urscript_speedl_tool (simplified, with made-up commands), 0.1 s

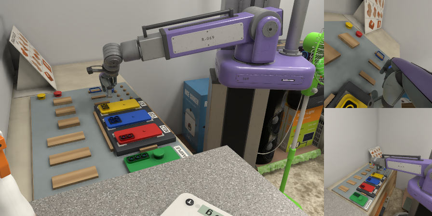R -236 468 1047, 1 100 -1, -41 1 91, 28, tips 15 15 107, 16 81 107, 6 36 87, -8 31 78, -18 32 70. Base. Camera 526, 0 45 89, 100 0 0

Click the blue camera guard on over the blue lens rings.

speedl(in_tool([0.027, 0.244, 0.004, 0.00, 0.00, 0.00]), a=5)
rq_move(177)
set_thumb([0.000, 0.000, 0.000])
set_index([0.000, 0.000, 0.000])
set_middle([0.000, 0.000, 0.000])
set_ring([0.000, 0.000, 0.000])
set_little([0.000, 0.000, 0.000])
set_base([0.000, 0.000, 0.00])
